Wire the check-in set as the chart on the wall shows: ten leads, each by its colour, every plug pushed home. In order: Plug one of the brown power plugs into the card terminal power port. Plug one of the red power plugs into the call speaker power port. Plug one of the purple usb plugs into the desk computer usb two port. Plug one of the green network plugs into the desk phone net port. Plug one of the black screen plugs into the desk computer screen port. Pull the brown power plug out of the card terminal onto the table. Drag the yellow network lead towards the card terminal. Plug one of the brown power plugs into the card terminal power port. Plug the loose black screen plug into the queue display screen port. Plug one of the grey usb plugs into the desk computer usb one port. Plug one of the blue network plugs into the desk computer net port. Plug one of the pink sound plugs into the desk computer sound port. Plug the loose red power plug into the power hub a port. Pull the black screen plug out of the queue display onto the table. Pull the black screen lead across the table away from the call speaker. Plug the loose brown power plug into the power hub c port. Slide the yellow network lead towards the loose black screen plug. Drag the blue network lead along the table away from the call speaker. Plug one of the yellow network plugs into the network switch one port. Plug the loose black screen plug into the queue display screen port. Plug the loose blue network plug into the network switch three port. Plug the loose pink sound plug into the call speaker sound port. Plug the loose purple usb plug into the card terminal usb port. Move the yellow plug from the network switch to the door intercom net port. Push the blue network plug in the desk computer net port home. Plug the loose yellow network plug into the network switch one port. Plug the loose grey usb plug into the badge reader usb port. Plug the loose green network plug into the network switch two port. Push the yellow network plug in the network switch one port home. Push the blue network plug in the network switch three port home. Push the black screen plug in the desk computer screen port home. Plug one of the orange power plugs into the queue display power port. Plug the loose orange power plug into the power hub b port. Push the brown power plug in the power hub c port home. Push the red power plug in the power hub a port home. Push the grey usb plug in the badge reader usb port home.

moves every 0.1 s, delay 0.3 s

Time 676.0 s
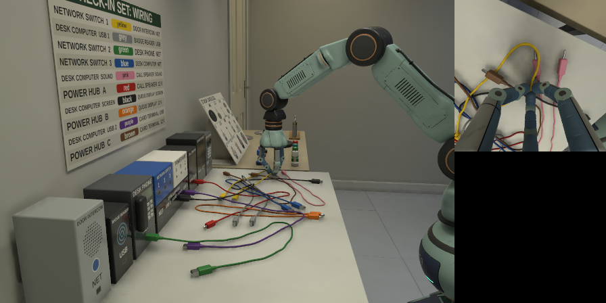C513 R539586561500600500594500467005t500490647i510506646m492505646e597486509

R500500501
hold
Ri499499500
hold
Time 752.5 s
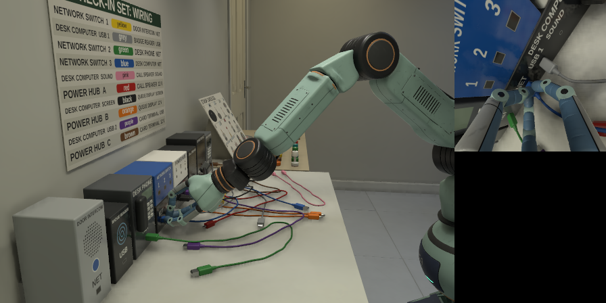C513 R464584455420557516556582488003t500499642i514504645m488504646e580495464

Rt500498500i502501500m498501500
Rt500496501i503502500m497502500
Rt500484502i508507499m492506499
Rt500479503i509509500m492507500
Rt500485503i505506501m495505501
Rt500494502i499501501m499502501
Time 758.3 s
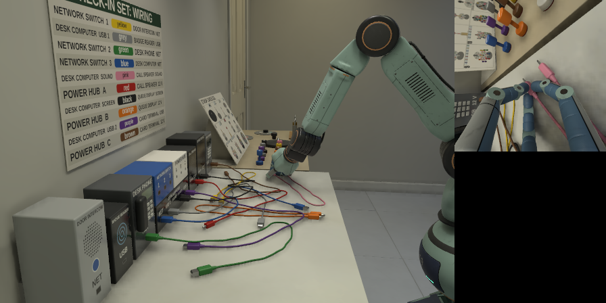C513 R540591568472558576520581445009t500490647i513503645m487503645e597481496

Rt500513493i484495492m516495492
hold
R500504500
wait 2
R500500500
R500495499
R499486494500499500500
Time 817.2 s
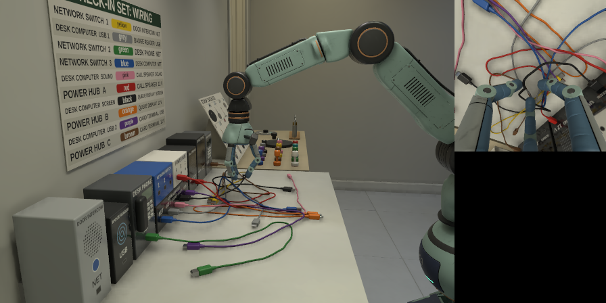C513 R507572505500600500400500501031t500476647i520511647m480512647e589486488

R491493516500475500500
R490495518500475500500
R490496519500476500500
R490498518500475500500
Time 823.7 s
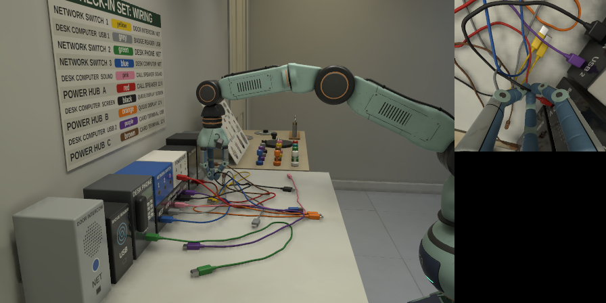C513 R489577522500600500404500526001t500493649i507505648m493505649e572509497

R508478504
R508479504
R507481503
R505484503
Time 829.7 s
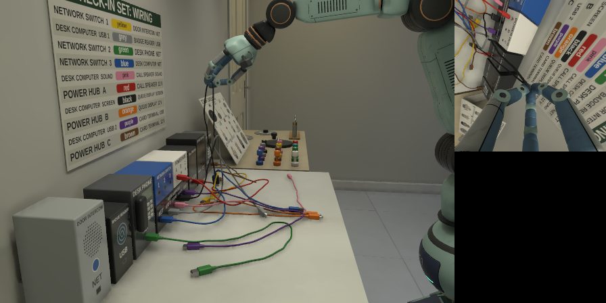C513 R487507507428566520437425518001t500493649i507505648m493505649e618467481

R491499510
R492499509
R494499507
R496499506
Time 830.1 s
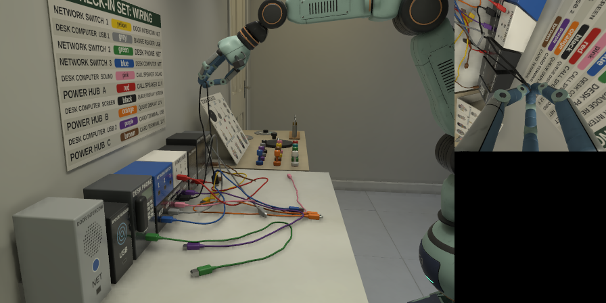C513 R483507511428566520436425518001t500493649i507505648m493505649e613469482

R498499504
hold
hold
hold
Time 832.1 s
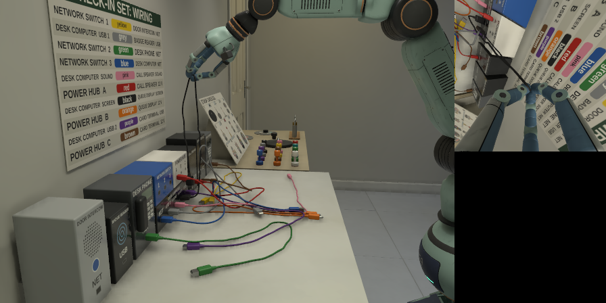C513 R477502499428566520437425518001t500493649i507505648m493505649e608472480

R500500499
hold
hold
hold
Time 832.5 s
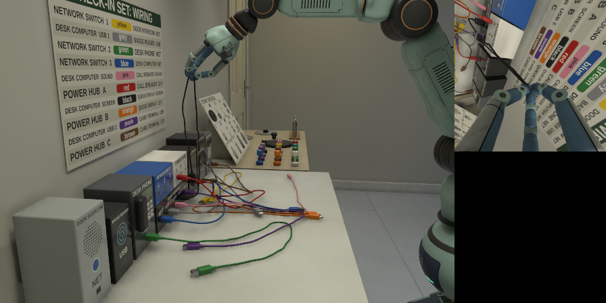C513 R477502498427566520437425518001t500493649i507505648m493505649e608472480

hold
hold
hold
hold
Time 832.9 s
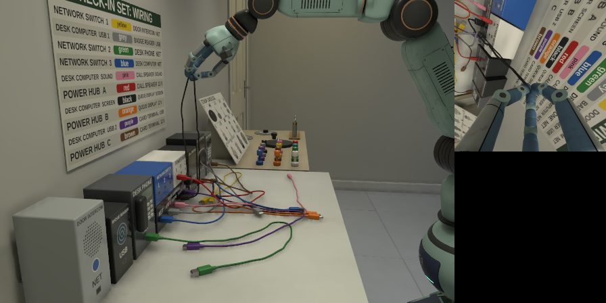C513 R476502498427566520437425518001t500493649i507505648m493505649e608472480

hold
R500499501
R501500504
R502501507
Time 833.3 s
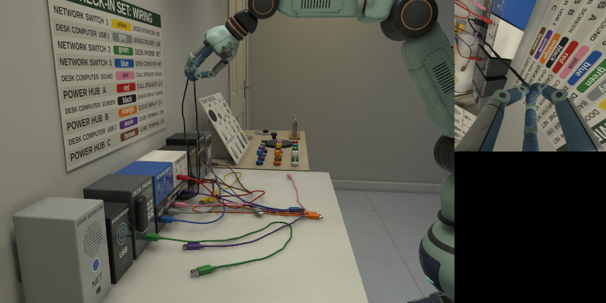C513 R476502498427566520437425518001t500493649i507505648m493505649e608472480

R503502511
R503503513
R504505515
R505507515
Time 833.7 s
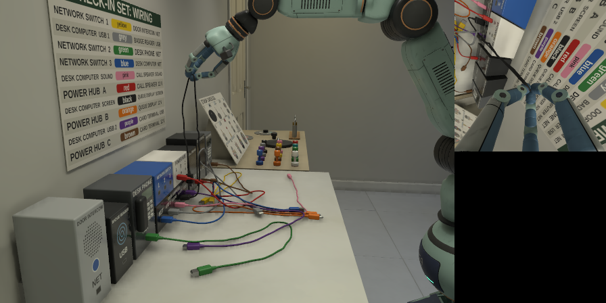C513 R477502500427566520437425518001t500493649i507505648m493505649e608472480

R505510515
R505512514
R505514512
R505516508
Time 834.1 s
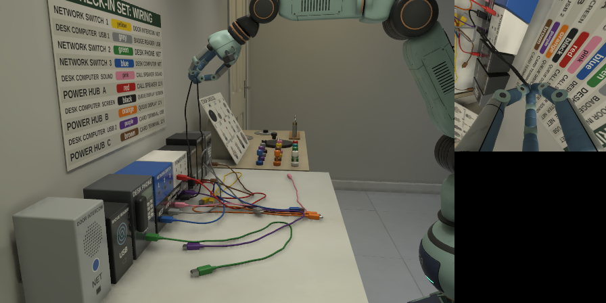C513 R479506507427566520437425518001t500493649i507505648m493505649e610471482

R505517506
R505516504500501499500
R508516503499501496500
R511518504497502494500
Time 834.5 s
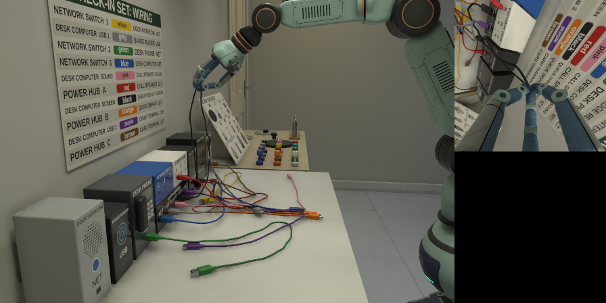C513 R481511511427566520437425518001t500493649i507505648m493505649e612470482

R517521506497503492500
R522522508497503492500
R526523508496502492500
R527523508496502491500
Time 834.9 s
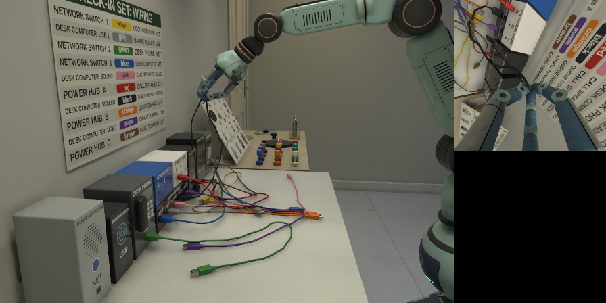C513 R485519513432571520433429521001t500493649i507505648m493505649e613470483

R527523509497503491500
R527523508497503492500
R527524508497502492500
R527523508496502491500
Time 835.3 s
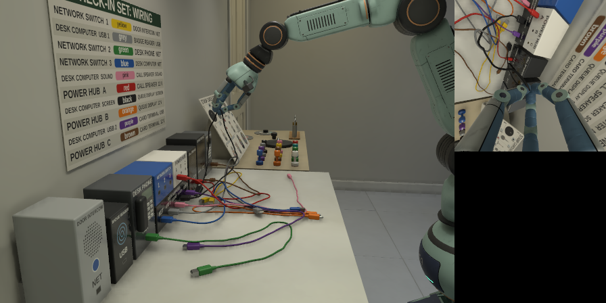C513 R496529517442579518425439527001t500493649i507505648m493505649e616468483

R526523508496503491500
R526524507497503492500
R526525506497502492500
R525525506497502491500
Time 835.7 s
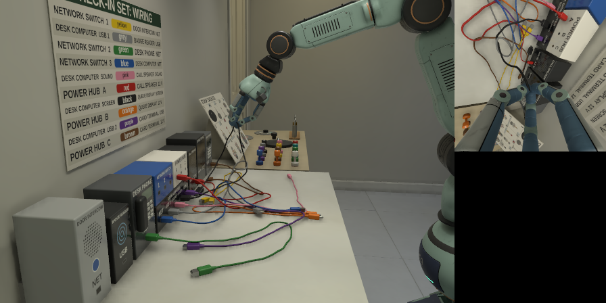C513 R509540520453587516420450533001t500493649i507505648m493505649e619467483

R524527506497503491500
R523528506497503492500
R523528505496503492500
R522528505496502492500
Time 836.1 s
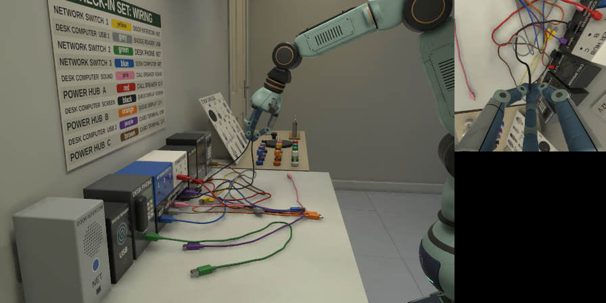C513 R520551523464592513416462538001t500493649i507505648m493505649e619467484

R520531504497502492500
R518531504497503492500
R516530503497503491500
R513529502497502491500
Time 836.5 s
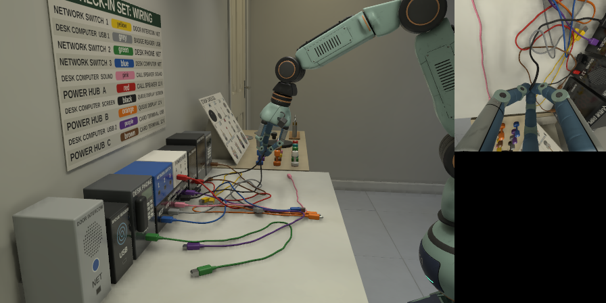C513 R530564525475597509413474543001t500493649i507505648m493506649e617468486

R509527501497502492500
R506523501497503492500
R504519500496503492500
R501515500497502493500
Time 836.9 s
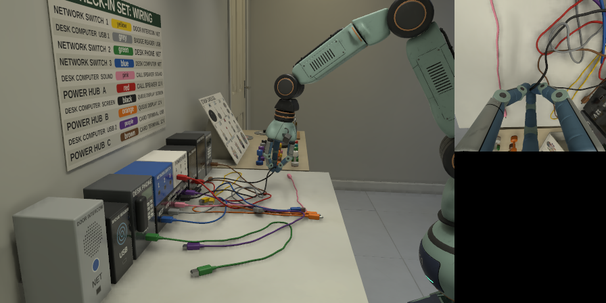C513 R537578526488599505413487547001t500493649i507505648m493506649e610472489

R501509500498501495500
R500503500
hold
hold
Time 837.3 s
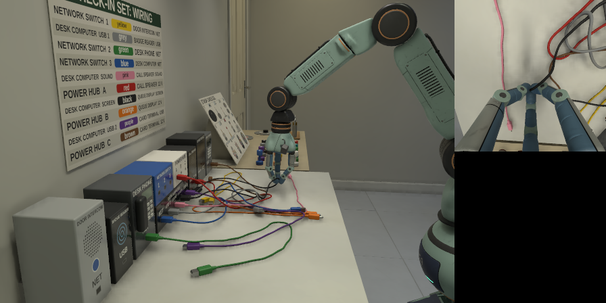C513 R539586526499600501414499551001t500493649i507505648m493506649e604476492

R500504500t500512493i488492492m514490490
R500507500t500499496i499499496m502497494
R499507500t500485498i512506499m488505497
R498505501t500481499i516509500m484508499
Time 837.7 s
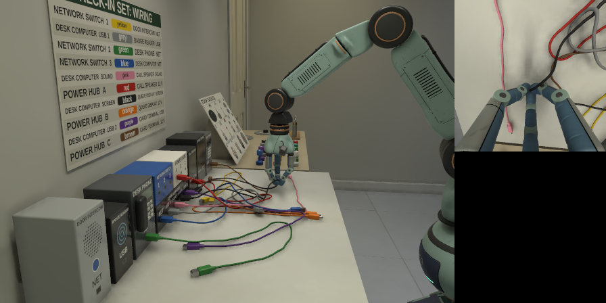C513 R539586526500600500414500551001t500493649i507505648m493506649e603476493

R496503502t500482500i517510501m483509501
R494501502t500492500i509505501m491505501
R492498503t500498500i503502500
R491495504t500501500
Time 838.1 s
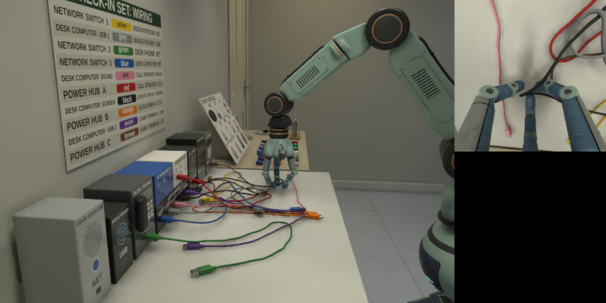C513 R537589527500600500414500551037t500473646i522513646m478513647e602477493

R490491504
R490486504
R491479504
R492475503t500505500i496498500m505497500
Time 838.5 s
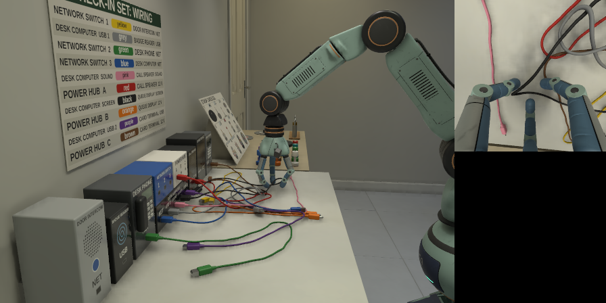C513 R534587528500600500414500551039t500473647i524514646m477514647e600479494

R490476501500502500500
R486479500500503500500t500505500i496498500m505497500
R480481499500504500500t500503500i496497500
R474482498500504500500t500503499i496497499m505497498
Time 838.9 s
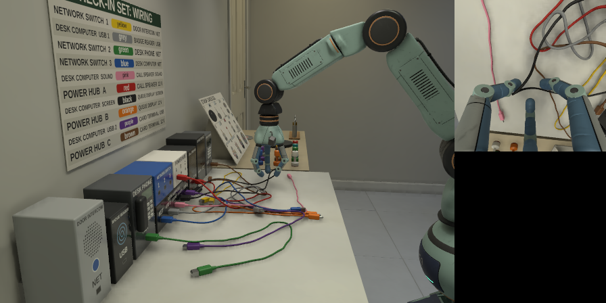C513 R530577529500600500414500552032t500477646i521513646m480512647e601478494

R471486497500504500500t500501500i498499500m501499500
R469490496500504500500t500504499i495497498m506496498
R468493495500503500500t500499500i501500500m499500500
R471496495500503500500t500499501i501501501m498501501
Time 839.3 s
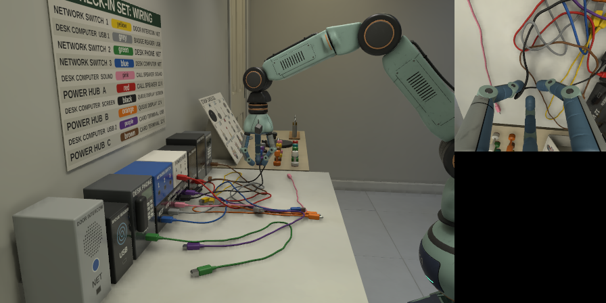C513 R520569528500600500418500557023t500480646i517510646m484509646e596482495

R474499496500504501500i502501501m497502501
R478501497500504501500
R482502497500504501500
R486503497500503500500
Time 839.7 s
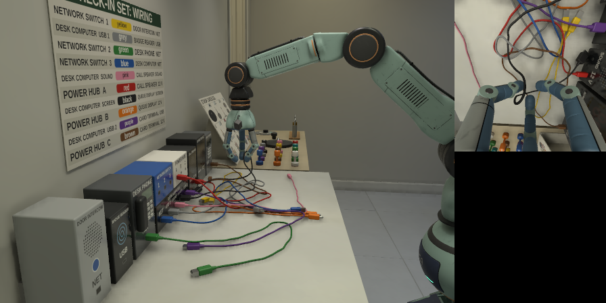C513 R507567526500600500421500561024t500480647i517510646m483509647e587490496

R492502499500502500500
hold
R500499500
hold
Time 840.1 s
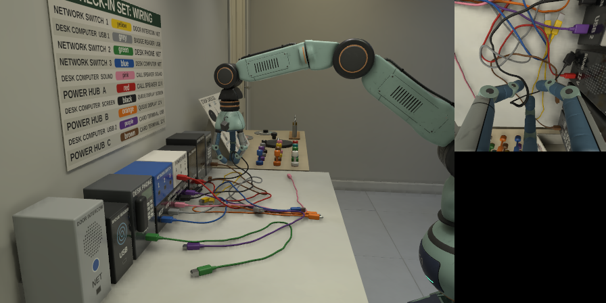C513 R501568526500600500424500565024t500480647i517510646m483510647e582495497

R500499500t500498499i502501500m498501500
R500494500
R500488500t500499500
R500482500
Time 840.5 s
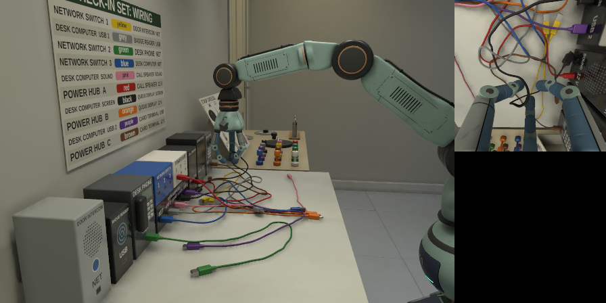C513 R501567525500600500424500565025t500479647i518510646m482510647e582495497

R499478501t500504500i497499500m503499500
R496480507500503500500t500503499i495497498m505497498
R493485514500505500500t500502500i497499500m503499500
R489495519500505500500t500504499i495497498m505497498
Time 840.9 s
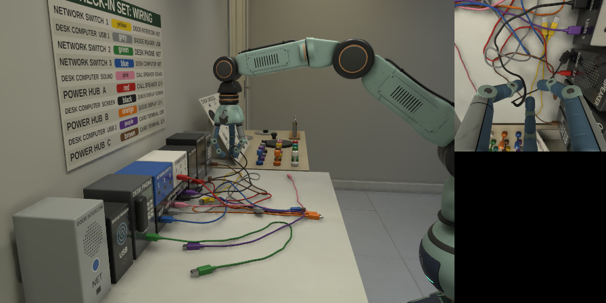C513 R500560526500600500424500565027t500479647i519511646m481511647e583495497

R487504522500505500500t500499501i501501501m499501501
R488514520500506500500t500500501i501501501m499501501
R490522517500506500500m498501501
R493524511500506500500
